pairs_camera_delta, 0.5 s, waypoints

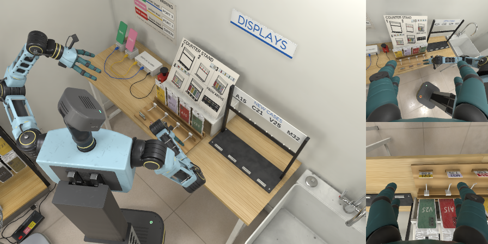R -61 95 1665, 27 31 91, -70 -60 40, 112, tips 19 -66 131, 19 66 131, -19 66 131, -19 -66 131. L -369 -228 1238, 72 26 64, 39 61 -69, 112, tips 19 66 131, 19 -66 131, -19 -66 131, -19 66 131. Base. Camera 1587, 1 -56 -83

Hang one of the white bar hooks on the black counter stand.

R: position x=+6 y=-2 z=+6 rotation rx=-0.3 ry=-0.3 rz=+0.2 thumb thumb_x=+0 thumb_y=+0 thumb_z=+0 index index_x=+0 index_y=+0 index_z=+0 middle middle_x=+0 middle_y=+0 middle_z=+0 ring ring_x=+0 ring_y=+0 ring_z=+0 | L: position x=+9 y=-5 z=+6 rotation rx=-0.3 ry=-0.3 rz=+0.2 | base forward=+60 left=-50 turn_left=+0.1
